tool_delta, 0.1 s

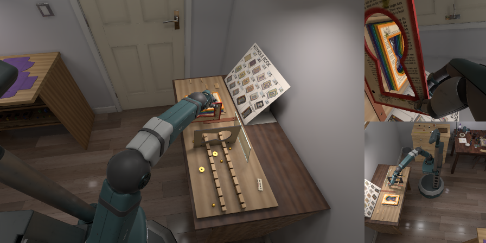R 151 627 617, 66 74 15, -18 -4 98, 0, tips 15 40 124, 23 55 125, 6 53 125. Base. Camera 811, -1 77 63, 100 2 0

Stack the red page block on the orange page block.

R470502467500500500500t502519492i498491497m499490495 B500500500
